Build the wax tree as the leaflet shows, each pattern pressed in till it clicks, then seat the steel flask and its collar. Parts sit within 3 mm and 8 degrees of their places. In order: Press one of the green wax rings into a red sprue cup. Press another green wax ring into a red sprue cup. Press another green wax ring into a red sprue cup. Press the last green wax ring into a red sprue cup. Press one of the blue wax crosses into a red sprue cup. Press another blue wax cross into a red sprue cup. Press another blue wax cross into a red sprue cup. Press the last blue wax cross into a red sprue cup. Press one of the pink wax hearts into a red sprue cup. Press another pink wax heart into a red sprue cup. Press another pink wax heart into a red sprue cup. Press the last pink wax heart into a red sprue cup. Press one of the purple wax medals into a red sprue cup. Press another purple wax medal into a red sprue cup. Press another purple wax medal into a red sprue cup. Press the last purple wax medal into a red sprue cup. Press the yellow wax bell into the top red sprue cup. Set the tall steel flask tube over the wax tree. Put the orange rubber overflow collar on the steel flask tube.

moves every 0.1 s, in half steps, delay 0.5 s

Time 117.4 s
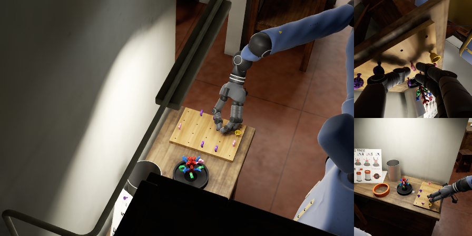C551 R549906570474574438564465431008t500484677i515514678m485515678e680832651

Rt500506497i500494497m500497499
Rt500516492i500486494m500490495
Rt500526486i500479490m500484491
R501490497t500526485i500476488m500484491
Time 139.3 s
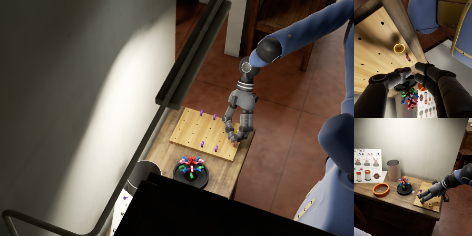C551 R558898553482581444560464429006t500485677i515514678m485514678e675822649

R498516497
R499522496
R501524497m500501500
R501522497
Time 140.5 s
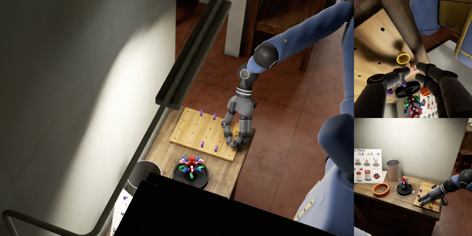C551 R557906553482581444559464428012t500482677i515517678m485517678e673825651

Rt500505500i500495500m500495500
Rt500505500i500495500m500495500
Rt500502500i500498500m500498500
R501490497t500509495i500492496m500493496
R501476497t500519489i500484492m500486493e513496498
R498458497499498503500t500526485i500479489m500481490e514486493
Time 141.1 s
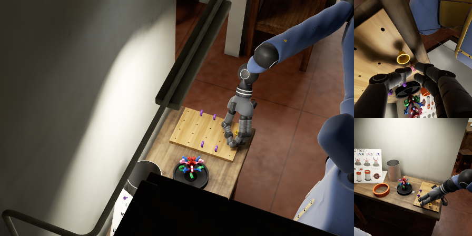C551 R557906553482581444559464428003t500487677i515512678m485512678e673825651

R494442494502494506500t500523486i500479489m500485492
R487438492506482513500t500522487i500478489m500486493
R481446489514464524500
R477456487519450533500t500522488
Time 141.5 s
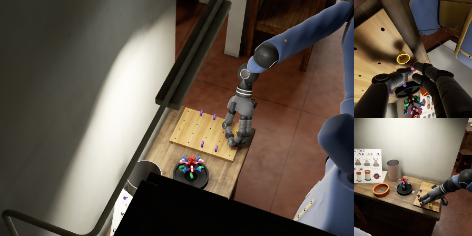C551 R557905553482581444559464428000t500490677i515510678m485508677e673825650

R480466487520442537500e478462485
R481470489521438539500e481464486
R481474489521438539500e481466486
R481476489521438536500
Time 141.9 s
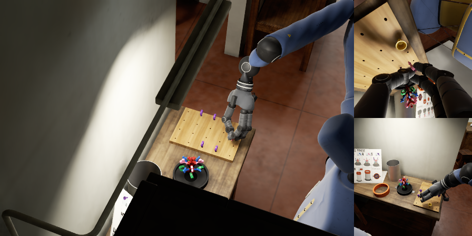C551 R556895553481581444565468431000t500493674i515510678m485502675e674820649

R480476487521438536500
R480476487521438536500
R480476487523436535500e478464481
R477478487522434533500e476458478
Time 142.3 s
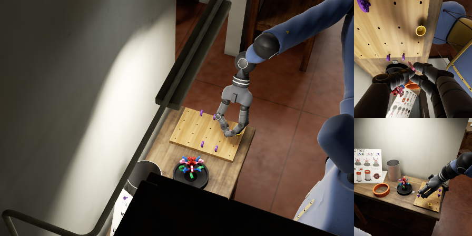C551 R551888551481584449592497462000t500493675i515510678m485502675e668811646

R477478487521436532500e477462479
R475480488521436532500i500477488e475466480
R477484487523434531500e472466480
R474488486521434529500e470466477
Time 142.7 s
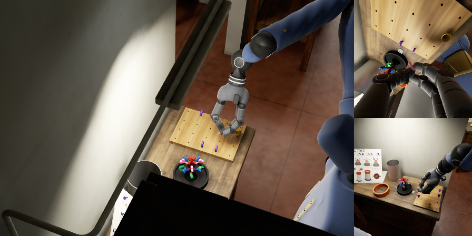C551 R547883549481586453596525508000t500493675i515510678m485502675e663804643

R473488484521434529500e470466477
R473490484521434529500e469468475
R473494484523432528500e469468475
R471498485522432526500e465470473
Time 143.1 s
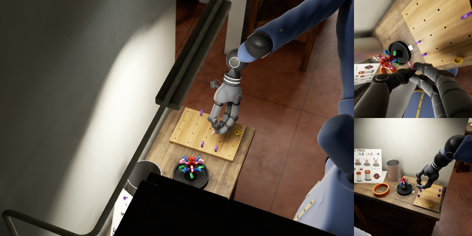C551 R542879547482589458572541556000t500493675i515510678m485502675e656794637

R471500485521432525500e467470472
R473502484523430523500
R476506485523432523500
R473508484522434522500
